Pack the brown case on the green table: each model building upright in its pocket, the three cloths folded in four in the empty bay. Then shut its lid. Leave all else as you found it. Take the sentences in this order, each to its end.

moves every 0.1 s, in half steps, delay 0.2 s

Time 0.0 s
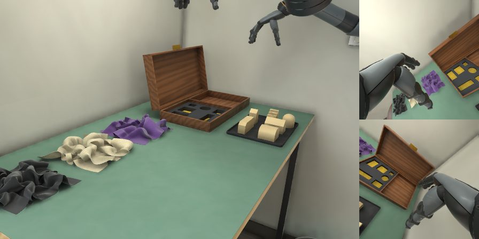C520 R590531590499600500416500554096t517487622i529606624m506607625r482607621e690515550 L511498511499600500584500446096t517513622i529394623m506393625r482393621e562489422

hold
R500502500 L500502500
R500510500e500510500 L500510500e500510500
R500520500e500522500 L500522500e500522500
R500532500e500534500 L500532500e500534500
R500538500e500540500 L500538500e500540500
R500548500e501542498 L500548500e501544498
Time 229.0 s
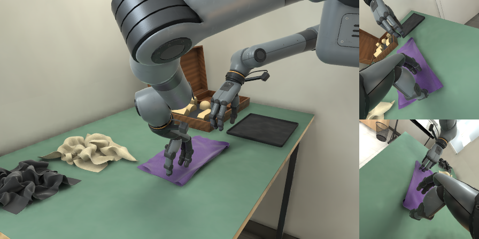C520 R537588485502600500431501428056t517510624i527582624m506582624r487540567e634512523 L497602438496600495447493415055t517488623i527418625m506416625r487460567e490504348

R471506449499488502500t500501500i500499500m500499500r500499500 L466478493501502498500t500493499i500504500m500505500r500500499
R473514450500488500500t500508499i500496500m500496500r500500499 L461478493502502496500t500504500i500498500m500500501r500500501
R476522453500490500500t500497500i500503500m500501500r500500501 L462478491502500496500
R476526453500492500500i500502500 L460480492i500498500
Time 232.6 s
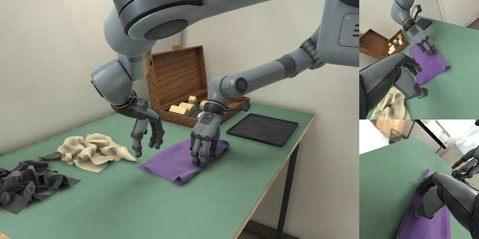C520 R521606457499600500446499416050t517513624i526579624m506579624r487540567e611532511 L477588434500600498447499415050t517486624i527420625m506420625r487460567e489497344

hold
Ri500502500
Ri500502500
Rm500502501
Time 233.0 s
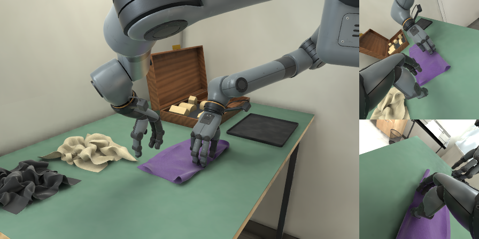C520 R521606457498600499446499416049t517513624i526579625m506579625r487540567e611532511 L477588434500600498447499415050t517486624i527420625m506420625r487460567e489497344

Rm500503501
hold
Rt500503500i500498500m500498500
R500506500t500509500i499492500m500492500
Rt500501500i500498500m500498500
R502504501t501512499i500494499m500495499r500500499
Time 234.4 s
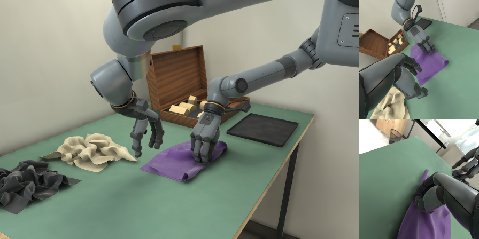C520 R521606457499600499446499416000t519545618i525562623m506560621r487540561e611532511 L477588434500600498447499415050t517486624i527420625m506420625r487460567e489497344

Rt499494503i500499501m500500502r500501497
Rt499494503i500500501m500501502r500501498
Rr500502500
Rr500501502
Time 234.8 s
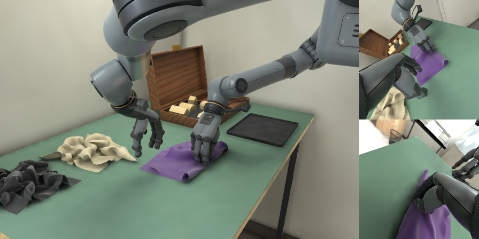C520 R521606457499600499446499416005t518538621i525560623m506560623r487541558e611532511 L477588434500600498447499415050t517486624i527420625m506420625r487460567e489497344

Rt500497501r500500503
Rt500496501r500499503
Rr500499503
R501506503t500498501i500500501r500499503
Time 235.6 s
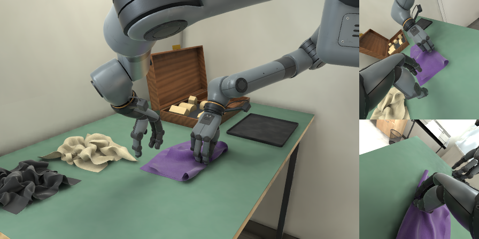C520 R521606457499600499446499416004t517539622i525560624m506558623r487541563e611532511 L477588434500600498447499415050t517486624i527420625m506420625r487460567e489497344

Ri499488496r500500497
Rt503518492i499488496m500492497
R501502503t503519491i499487495m500491496r500501498
Rr500501498
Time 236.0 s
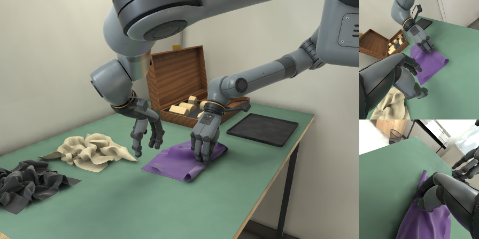C520 R521606457499600499446499416000t517543621i525558624m506555622r487541559e611532511 L477588434500600498447499415050t517486624i527420625m506420625r487460567e489497344

R501504503m500491496
Rr500501499
Ri499486495
Rt503520491
hold
Rm500490496
R500500500i499486495
R501496503m500490495
R500494504t503521491i499486495
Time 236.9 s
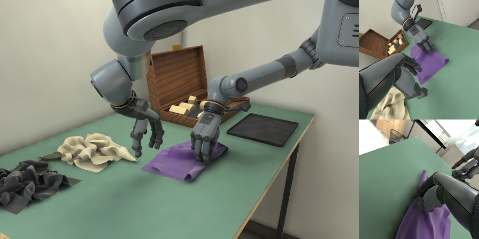C520 R521606457499600499446499416000t517543621i524558624m506554623r486542557e611532511 L477588434500600498447499415050t517486624i527420625m506420625r487460567e489497344

R498484504501498498500t503522490m500490495
R499474502i499486495
R497470501
R497468501
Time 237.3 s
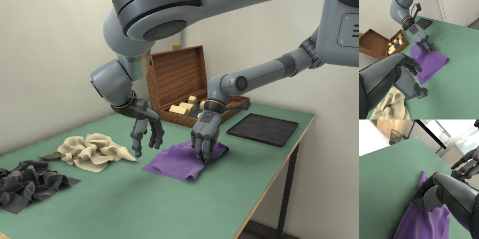C520 R521604457500600500447500415000t517542622i524557624m506554623r486542557e611531511 L477588434500600498447499415050t517486624i527420625m506420625r487460567e489497344

R496468503i499485494m500489495
R495470502501500498500
R495470502t503523489m500489494
R495470502
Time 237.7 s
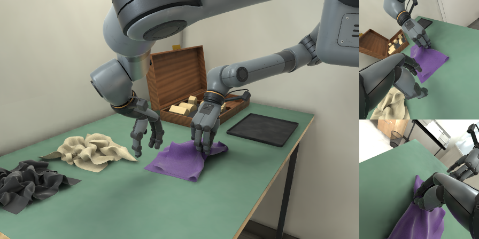C520 R520597458500600500447500415000t517542622i524556625m506554623r486542557e611529513 L477588434500600498447499415050t517486624i527420625m506420625r487460567e489497344

R494472504
R495472502
R496478503
R497484501
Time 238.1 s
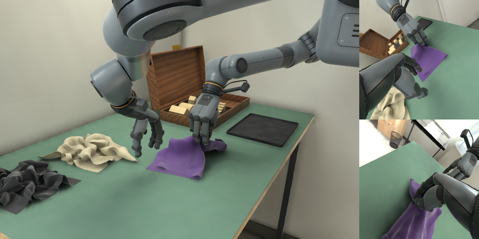C520 R519591459501600500447501415000t517542622i524556625m506553623r486542557e610527515 L477588434500600498447499415050t517486624i527420625m506420625r487460567e489497344

hold
R500498500
hold
hold
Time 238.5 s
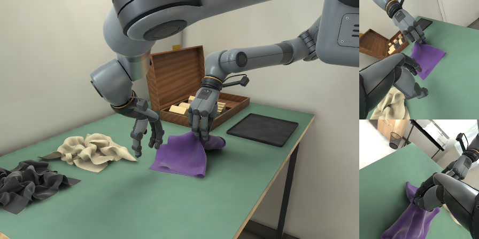C520 R518587459501600500447501415000t517542622i524556625m506553623r486542557e610526516 L477588434500600498447499415050t517486624i527420625m506420625r487460567e489497344

hold
R503506499
R505514498
R506522496
R507528494
R507530494
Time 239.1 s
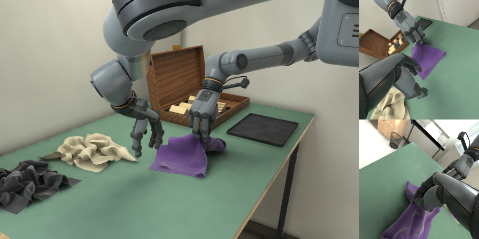C520 R519589459501600500447501415000t517542622i524556625m506553623r486542557e610527516 L477588434500600498447499415050t517486624i527420625m506420625r487460567e489497344

R509530495
R509530495
R509530495
R508530497
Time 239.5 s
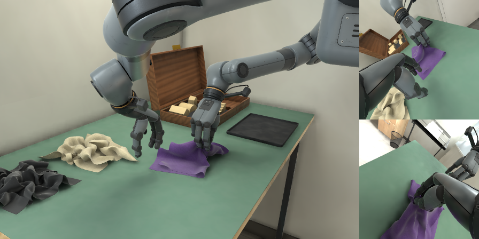C520 R521596457501600500447501415000t517542622i524556625m506553623r486542557e611529514 L477588434500600498447499415050t517486624i527420625m506420625r487460567e489497344

R506530496
R506524496
R504516495
R503510499
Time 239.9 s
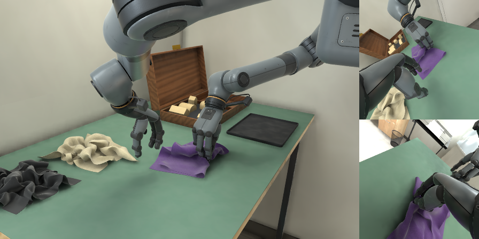C520 R522602457501600500447501415000t517542622i524556625m506553623r486542557e612531512 L477588434500600498447499415050t517486624i527420625m506420625r487460567e489497344

hold
hold
hold
hold
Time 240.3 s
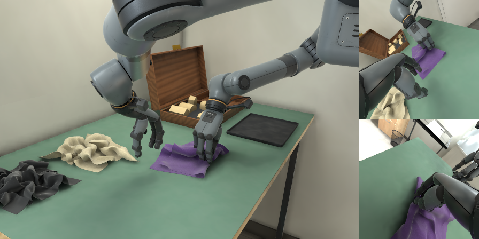C520 R522604456500600500447500415000t517542622i524556625m506553623r486542557e612531511 L477588434500600498447499415050t517486624i527420625m506420625r487460567e489497344

hold
Rt503519492i499488495m500492496
Rt501502499i500501499m500505500r500499504
Rt500481502i501514500m500517501r500500507
Rt499474502i502520500m500522501r500498509
Rt499474501i502519500m500521501
Rt499486500i501510500
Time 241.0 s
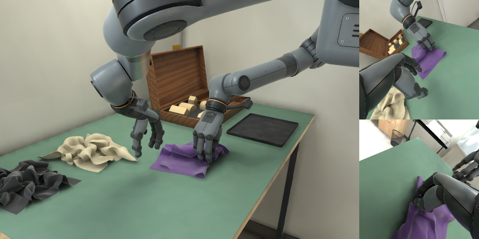C520 R522604456501600500447501415012t518535623i525563624m506563624r487542562e612531511 L477588434500600498447499415050t517486624i527420625m506420625r487460567e489497344

Rt500495500m500504500
Rt500499500
Rm500499500
Rm500499500
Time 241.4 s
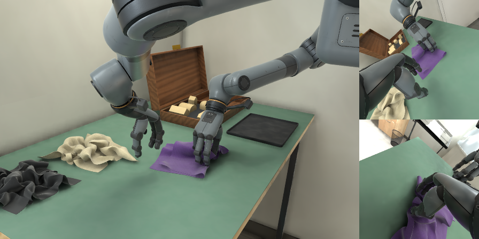C520 R522604456501600500447501415047t516515623i526578625m506579624r487540566e612531511 L477588434500600498447499415050t517486624i527420625m506420625r487460567e489497344

hold
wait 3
R500488500 L505500498
R502476501 L511500494
R504460502 L520502490
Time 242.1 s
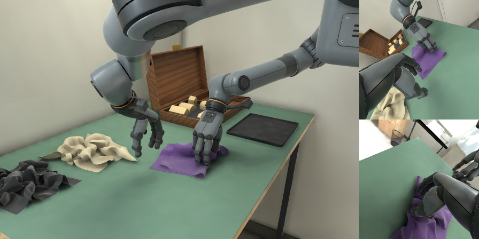C520 R522604456501600500447501415046t517516623i526578625m506578624r487540566e612531511 L477588434500600498447499415050t517486624i527420625m506420625r487460567e489497344

R507450503 L527502489497498501500
R514454518 L530502488
R519468531501502498500 L528502487499498502500
R522480542 L530502488499498502500
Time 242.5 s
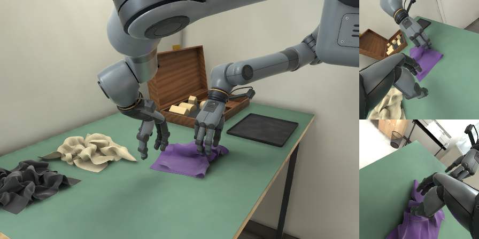C520 R524595457500600500447500415046t517516623i526578625m506578624r487540566e614529514 L482588432500600497447497415050t517486624i527420625m506420625r487460567e490496342

R524484549503502499500 L530502488
R526486552503504499500 L528502487497498501500
R527486550 L528502487
R527486550501502498500 L527500489
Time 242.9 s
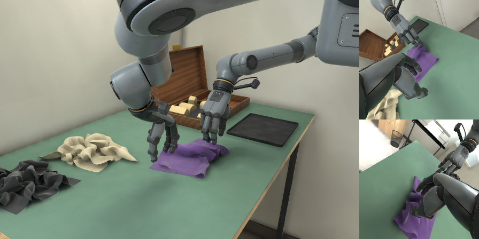C520 R529590467501600502446502416046t517516623i526578625m506578624r487540566e619523519 L488589429499600496448496414050t517486624i527420625m506420625r487460567e491495338

R525486549504502497500 L527502489499498502500
R519488540 L522502491
R512494526 L517500492
R505498513501502498500
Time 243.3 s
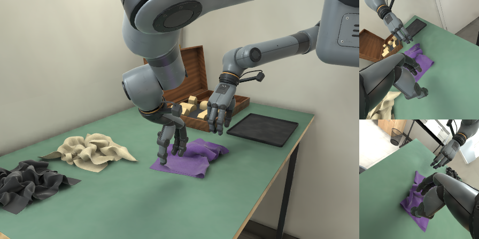C520 R534587478502600504444504417046t517516623i526578625m506578624r487540566e626516523 L494589426498600495450495414050t517486624i527420625m506420625r487460567e492494335

hold
R500500500
hold
R503500499 L502502501
R505506498 L509504504
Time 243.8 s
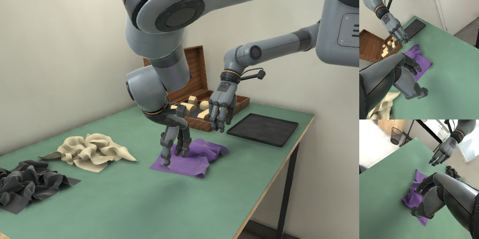C520 R535587480503600504444505418046t517516623i526578625m506578624r487540566e628513523 L495589426498600495450495414050t517486624i527420625m506420625r487460567e493493334

R508512497502498501500 L519508507498502499500e495502511
R513520495503496499500 L530514512497502501500
R517528492 L536518517
R517530492503498499500 L541522517499502502500
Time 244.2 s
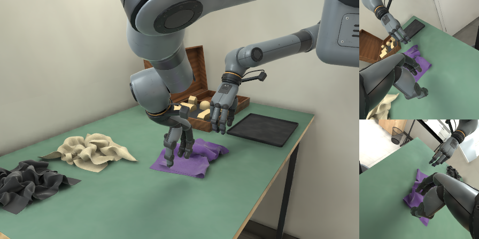C520 R537589480503600505444506417046t517516623i526578625m506578624r487540566e629514523 L498590427498600494449494414050t517486624i527420625m506420625r487460567e492494335

R518530491504496497500 L541522517499504502500
R514530493 L541522517497504501500
R511532496 L537524515497502501500
R504534500 L524532509
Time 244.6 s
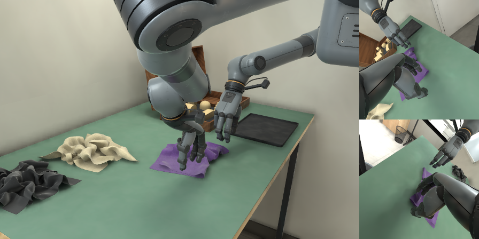C520 R540595478504600507447508416046t517516623i526578625m506578624r487540566e629516522 L507595431496600493447492415050t517486624i527420625m506420625r487460567e492499338

R503534499 L512540503
R501528498 L504536502
R501520498 L500526500
R500510500 L500512500
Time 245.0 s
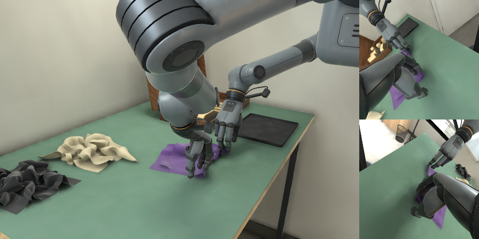C520 R541603478504600507447508416046t517516623i526578625m506578624r487540566e629519520 L511603432496600492447491416050t517486624i527420625m506420625r487460567e493505342

hold
hold
L500500500
L500502500
R500502500
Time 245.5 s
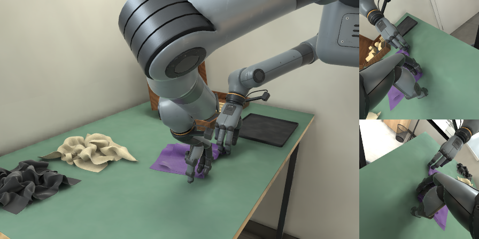C520 R541605478504600507446508416046t517516623i526578625m506578624r487540566e629520519 L511605432496600492447491416050t517486624i527420625m506420625r487460567e494508343

L500502500
R500502500
R500502500 L501504498
R500502500
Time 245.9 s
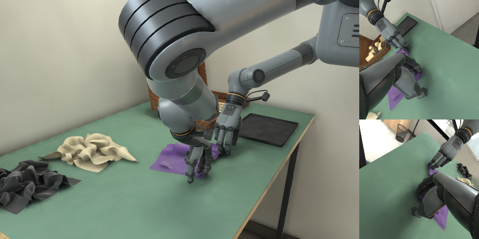C520 R541605478504600507446508416046t517516623i526578625m506578624r487540566e629520519 L511606433496600492447491416050t517486624i527420625m506420625r487460567e494508343

R500502500
R502502501 Lm500499500
R502502501
hold
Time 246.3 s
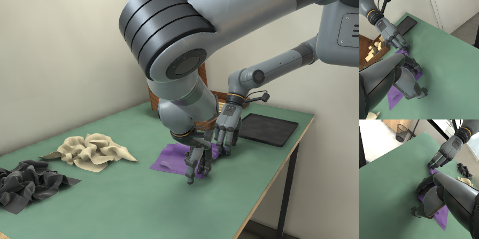C520 R541605478504600507446508416046t517516623i526578625m506578624r487540566e629520519 L511606432496600492447492416050t517486624i527420625m506420625r487460567e494508343

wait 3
R501500503m500499501
R503502504 L497500496
R506502507 L495502491
R512502512 L493502486
R515502516 L492502483
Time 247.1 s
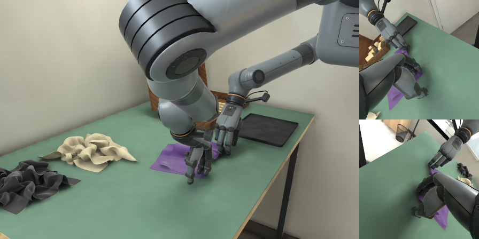C520 R541605478504600507447508416046t517516623i526578625m506578625r487540566e629520519 L511606432496600492447491416050t517487624i527420625m506420625r487460567e494508342

R515502516 L491502481
R515500516 L491502481
R515500516 L491502481m500501500
R513502515m500498499 L491500481
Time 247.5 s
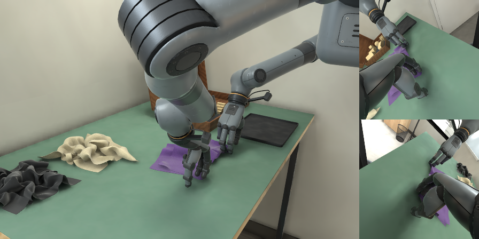C520 R544605481504600507446508416046t517516623i526578625m506578625r487540566e631518520 L510606429496600493447492416051t517487624i527420625m506419625r487460567e494506340

R513500515 L491500481
R514500513 L490500480m500501500
R514500513 L491500481
R513500515m500501500 L491502481
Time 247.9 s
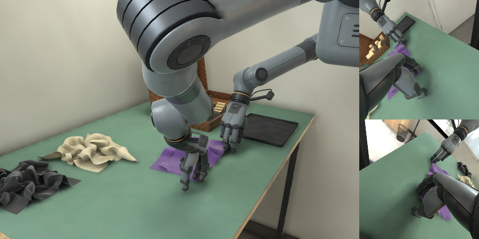C520 R547605484504600507446508416045t517516623i526578625m506577624r487540566e633516521 L508606424496600493447492416050t517487624i527420625m506420625r487460567e494504338

R511500514 L491502482
R510500511 L492502483
R507502508 L495502487
R505502504 L497502492
